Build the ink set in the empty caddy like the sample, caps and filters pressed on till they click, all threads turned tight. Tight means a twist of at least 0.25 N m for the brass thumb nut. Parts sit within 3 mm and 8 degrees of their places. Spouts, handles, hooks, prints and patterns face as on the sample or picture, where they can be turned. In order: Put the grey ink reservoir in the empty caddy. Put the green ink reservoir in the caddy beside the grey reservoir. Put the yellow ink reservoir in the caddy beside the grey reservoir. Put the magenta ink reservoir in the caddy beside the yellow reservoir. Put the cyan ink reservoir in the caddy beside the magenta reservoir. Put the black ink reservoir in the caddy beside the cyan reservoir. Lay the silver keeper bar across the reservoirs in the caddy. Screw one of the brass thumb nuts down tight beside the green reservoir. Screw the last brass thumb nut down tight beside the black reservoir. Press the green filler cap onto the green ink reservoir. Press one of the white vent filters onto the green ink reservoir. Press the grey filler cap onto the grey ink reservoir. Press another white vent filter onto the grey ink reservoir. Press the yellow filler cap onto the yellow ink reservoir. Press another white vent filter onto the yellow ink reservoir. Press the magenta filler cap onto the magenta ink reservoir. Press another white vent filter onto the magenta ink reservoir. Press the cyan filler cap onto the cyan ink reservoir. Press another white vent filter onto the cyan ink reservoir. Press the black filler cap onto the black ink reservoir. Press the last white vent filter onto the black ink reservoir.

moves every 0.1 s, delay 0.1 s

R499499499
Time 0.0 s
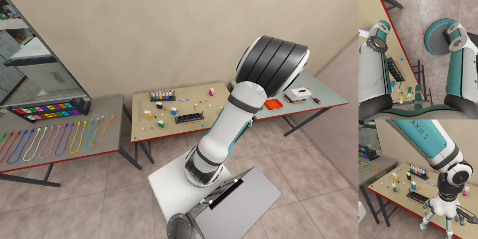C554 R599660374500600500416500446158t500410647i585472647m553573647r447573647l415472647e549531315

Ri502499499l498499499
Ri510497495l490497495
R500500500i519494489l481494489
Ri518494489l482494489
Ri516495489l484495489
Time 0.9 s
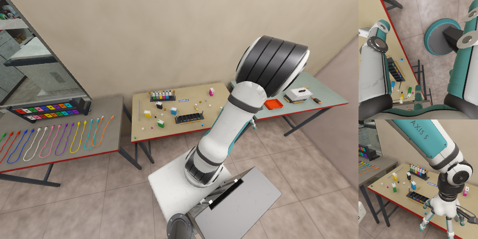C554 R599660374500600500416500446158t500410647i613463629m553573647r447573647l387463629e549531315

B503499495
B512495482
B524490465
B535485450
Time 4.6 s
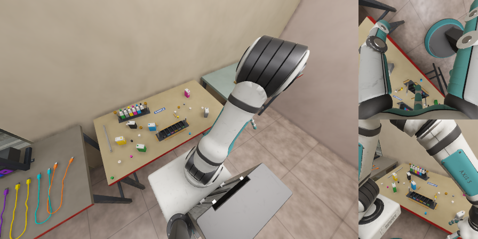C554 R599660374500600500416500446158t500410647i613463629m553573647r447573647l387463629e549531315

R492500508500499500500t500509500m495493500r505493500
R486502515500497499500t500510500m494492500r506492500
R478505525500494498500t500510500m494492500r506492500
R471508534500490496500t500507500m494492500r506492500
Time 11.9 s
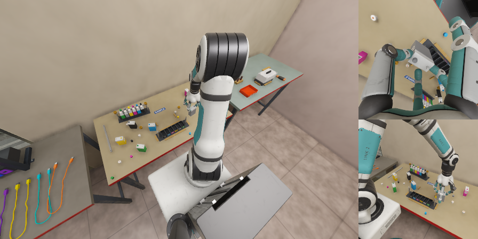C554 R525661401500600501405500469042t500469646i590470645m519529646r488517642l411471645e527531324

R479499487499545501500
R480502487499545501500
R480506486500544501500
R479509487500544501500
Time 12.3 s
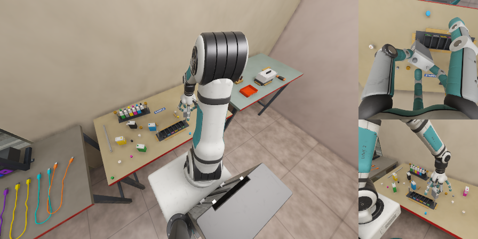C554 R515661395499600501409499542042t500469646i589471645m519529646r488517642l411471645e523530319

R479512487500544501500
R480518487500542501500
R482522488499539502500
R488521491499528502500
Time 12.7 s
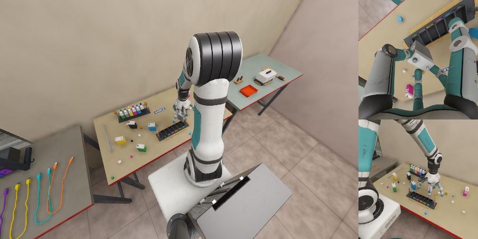C554 R506668390499600502452498588042t500469646i589471645m519529646r488517642l411471645e520531322

R494517495500516501500
R498510497500507500500
R500505499
hold
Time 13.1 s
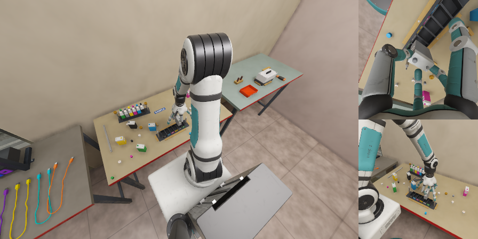C554 R503675388499600501473499596042t500469646i589471645m519529646r488517642l411471645e518533325

hold
hold
hold
hold
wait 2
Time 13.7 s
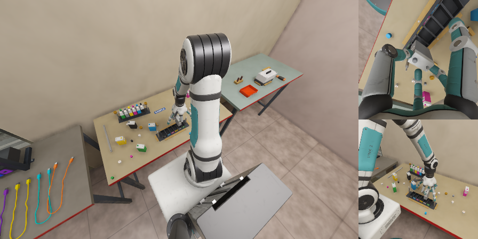C554 R503675388499600501472499596042t500469646i589471645m519529646r488517642l411471645e518533326

R501502500500501501500
R501506499500502501500
R501512499501502500500
R500516499
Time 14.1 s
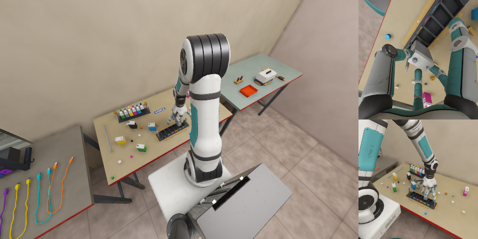C554 R503677388498600501474498597042t500469646i589471645m519529646r488517642l411471645e518533327

R500516499
R501514499
R501512499
R501512499
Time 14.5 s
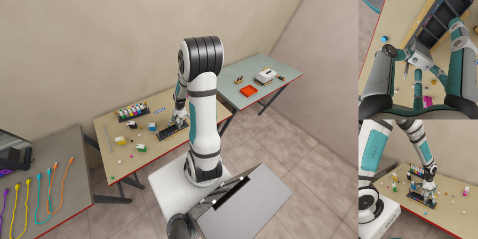C554 R503685388499600502475498597042t500469646i589471645m519529646r488517642l411471645e517537333

R501511500
R501509499
R500505499
R500502499
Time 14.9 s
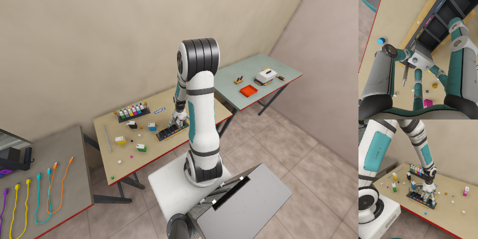C554 R503690388499600502475498597042t500469646i589471645m519529646r488517642l411471645e516539336

hold
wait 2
R501499499t500505498m497491497
Rt500501500m500499500
Rt500499500m500501500
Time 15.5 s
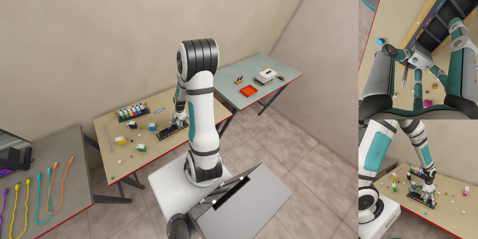C554 R503690388499600502475498597042t500469646i589471645m519529646r488517642l411471645e516539337

Rr499501500
Rt500499499m500500499r499502500
Rm501500499
Rt500495500i502499499m503503500r496505501l498499499
Rt500491501i512496493m507507500r491512503l489496494
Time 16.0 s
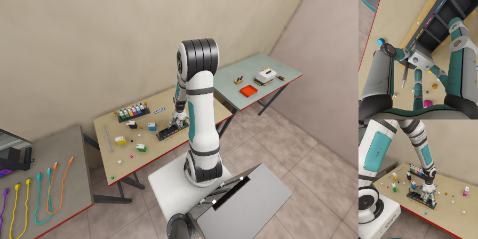C554 R503690388499600502475498597046t500467645i589471645m521531646r487519642l411471645e516539337

Rt500488501i516494490m508508500r488516504l487495492
Rt500488500i516495489m508509500r488516503l487496492
Rt500488500i512496491m507508500r489514502l488496491
Rt500490500i508497493m505507500r492511501l491497493
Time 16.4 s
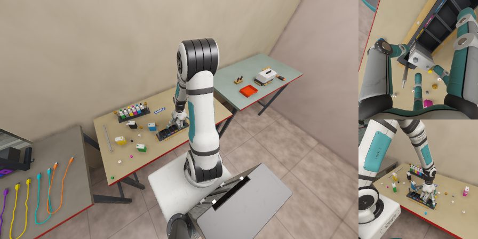C554 R503690388499600502475498597077t500453646i605466636m529540646r475535646l397467637e516539337

Ri505498495m503504500l492497494
Ri503499497m501501500
hold
Rr499501500l499500499
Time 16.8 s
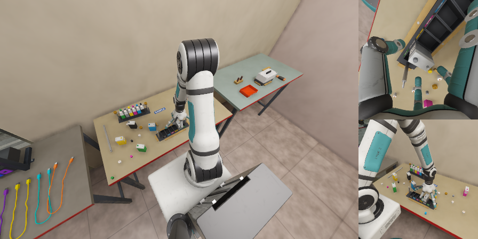C554 R503690388499600502475498597093t500446646i612464630m533545646r468543646l388463630e516539337

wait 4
R501499500
hold
R501498499
R501496499
R500490499
R500482499
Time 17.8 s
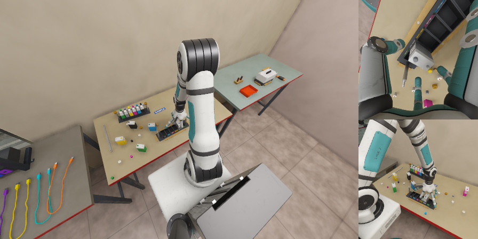C554 R503689388498600502475498597094t500445646i613463629m533545646r468544646l387464629e516539336

R494476494499508500500
R482474485497522500500
R471478478496532500500
R466485474495537500500
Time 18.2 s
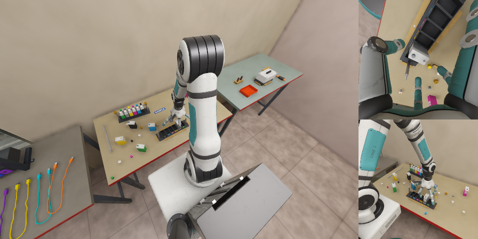C554 R497679384499600500496500600094t500445646i613463629m533545646r468544646l387464629e515533326

R465491472495540499500
R465494472495540499500
R465496471495539498500
R465497471494539498500
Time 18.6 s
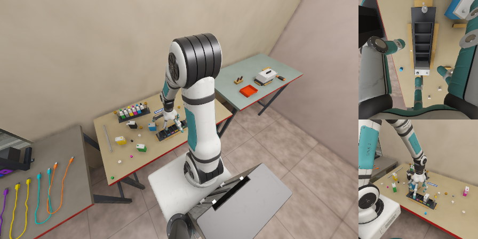C554 R482675372499600494552506585094t500445646i613463629m533545646r468544646l387464629e510532320

R464497471495540497500
R463498471495539497500
R462499471495538496500
R463501470495538496500
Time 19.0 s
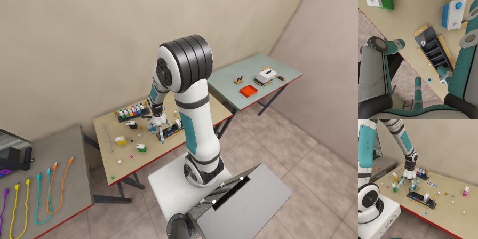C554 R466675359499599487590507542094t500445646i613463629m533545646r468544646l387464629e504532317

R462502470495537495500
R461503469495536495500
R461504469495534495500
R464506471496529495500
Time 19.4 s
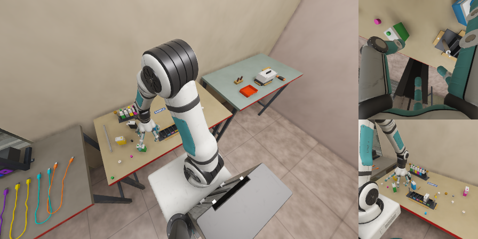C554 R451676347499598482600500495094t500445646i613463629m533545646r468544646l387464629e498534316

R470506476497521496500
R479505483498513498500
R488504490499506500500
R495502494
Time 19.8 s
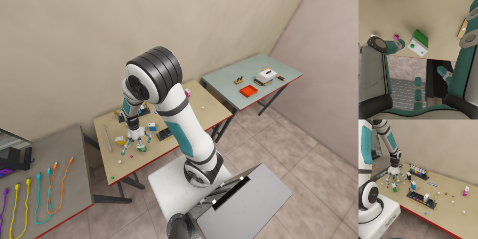C554 R438678337499598478593493463094t500445646i613463629m533545647r468544646l387464629e490537315

hold
hold
R501499500
hold
hold
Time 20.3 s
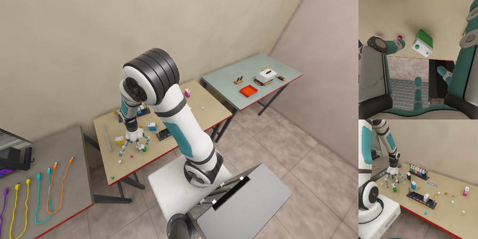C554 R436679335498597478592493462094t500445646i613463629m533545647r468544646l387464629e489537314

R501504500500501500500t500503500m498497500r502497500
R501509500t500507500m496494500r504494500
R500517500t500510500m494492500r506492500
R500522500500501500500t500511500m493491500r507491500
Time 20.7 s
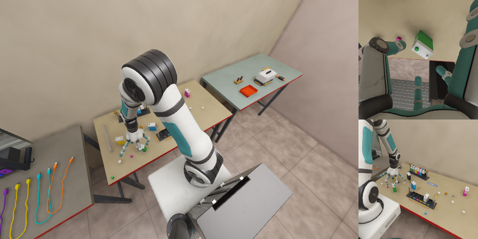C554 R436682335498597478592493461085t500450646i613463629m530541647r470541646l387464629e487538315

R500520500t500511500m493491500r507491500
R501514499t500511500m493490500r507491500
R502507499t500511500m493490500r507491500
R502503499t500502499m498498499r502498499l501500501
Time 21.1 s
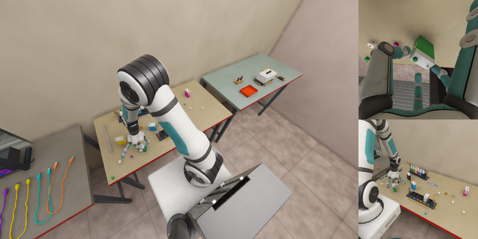C554 R435690335498597478592492461058t500464646i613463629m522530647r478530647l387464629e482543318

Rt500505498i496501503m497496498r503496498l504501503
Rt500510495i494502505m495493496r505493496l506502505
Rt500513495i494502505m494491496r506492496l506502505
Ri494502505m494489496r505493497l506502505
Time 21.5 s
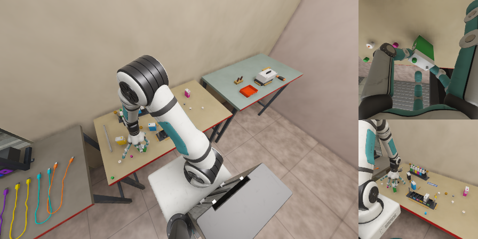C554 R435691335498597478592493461048t500468645i609465632m520529646r483524644l392465633e482543319

Rt500510497i494502505l506502505
Ri494502504m495487496r501498500l506502504
Ri494502504m494486496l506502504
Rt500510496i494502504m494486495r501499500l506502504
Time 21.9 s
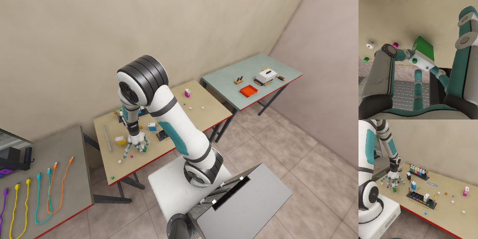C554 R435691335498597478592493461043t500469645i601467638m519529646r487519642l400467639e482543319

Rt500511496i493502504r501498500l507502504
R501497500i493502504m494485495l507502504
R502494500i493502504l507502504
R502486500
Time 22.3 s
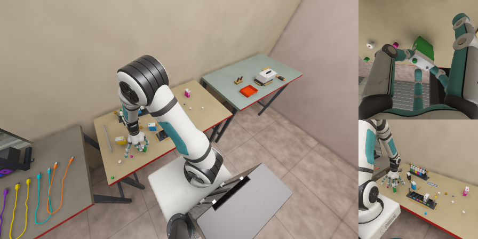C554 R435690335498597478592493461042t500470646i593469643m519530647r487517642l407470643e482543319

R504477501500498501500t500512496i496502502m493484494r501499500l504501502
R511465507502490502500
R519457514503481502500
R527460519504474502500
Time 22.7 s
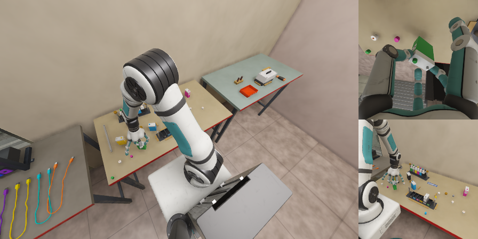C554 R438679337498598479595495470041t500470646i589471645m519530647r488516642l411471645e489538315

R533469523505468503500
R536477526505464502500
R538482527505463501500
R538486528505463501500
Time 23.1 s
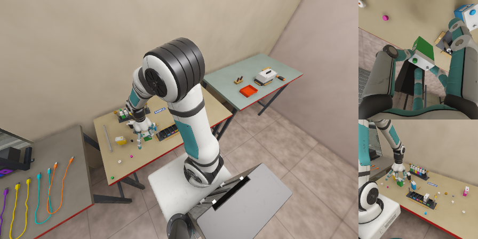C554 R454666350503599488597500525041t500470646i589471645m519530647r488516642l411471645e504530310

R539488527504463500500
R540491528504463499500
R540493528503463498500
R540495529503463497500
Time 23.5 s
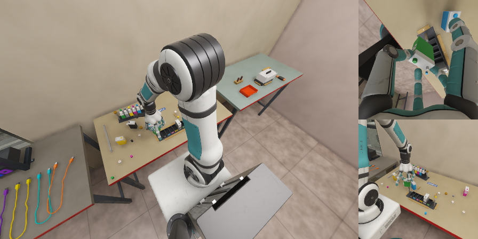C554 R468662361507600495574498567041t500470646i589471645m519530647r488516642l411471645e510528308

R541497529503464496500
R542499530502464496500
R542500530501465495500
R542502530501466495500
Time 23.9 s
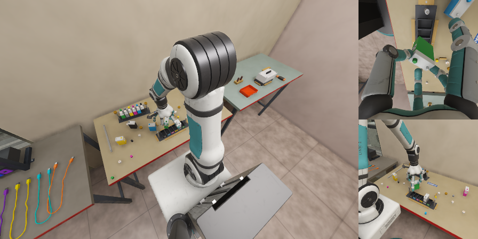C554 R488661375513599504522493597041t500470646i589471645m519530647r488516642l411471645e515527310

R542503531501468495500
R541505529501472494500
R537507527501477495500
R528507520501486497500m494483494
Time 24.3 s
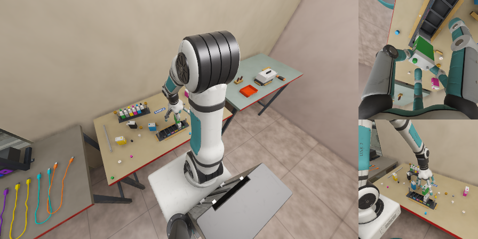C554 R503663387517598511484492598041t500470646i589471645m519530647r488516642l411471645e517528313

R519505513501493498500
R510503507
R505501503
R502499501500500500500
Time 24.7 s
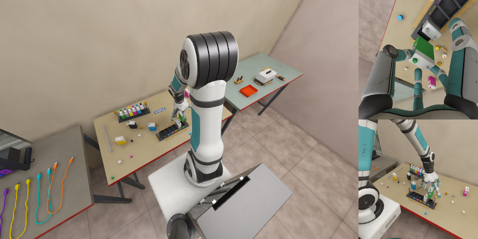C554 R510666392518598513474492596041t500470646i589471645m520529647r488516642l411471645e518529318

hold
hold
hold
R500503499501501500500
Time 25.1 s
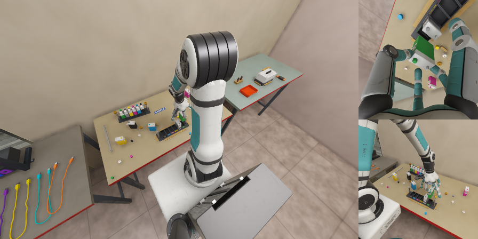C554 R510666393518598513473492596041t500470646i589471645m520529647r488516642l411471645e518530318

R500507499
R501516498500501500500m492483493
R501525499500501500500
R501529499
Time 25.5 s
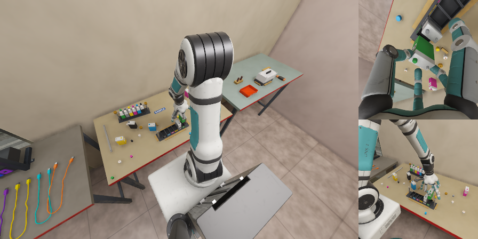C554 R510671392518597513475492596041t500470646i589471645m520529647r488516642l411471645e517531321

R501528500
R501523499
R501517499
R501512499
